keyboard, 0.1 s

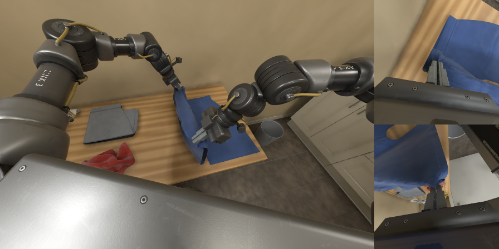R 33 404 207, -59 80 -13, 21 -1 -98, 3. L -49 494 597, 36 91 22, 48 2 -88, 3. Base. Head 12 56. Camera 1445, 0 83 56, 100 0 0

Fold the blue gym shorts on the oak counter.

R> d6 r3 w1 L> d3 r2 w1 x1
